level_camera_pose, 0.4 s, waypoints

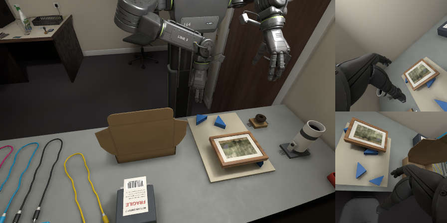R 160 463 631, 20 92 35, -31 40 -86, 81, tips 13 -11 103, 20 89 104, 5 90 105, -9 33 56, -18 33 50. L 314 272 495, 0 100 0, -19 0 98, 81, tips 13 11 103, 20 -89 104, 5 -90 105, -9 -34 56, -18 -33 51. Base. Camera 650, 0 68 73, 100 0 0
R540616408520592535469540414081t500500500i500500500m500500500r500500500l500500500 L578568374500600500481500598081t500500500i500500500m500500500r500500500l500500500 B500500500

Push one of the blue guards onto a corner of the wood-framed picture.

R540615401505599514464515408081
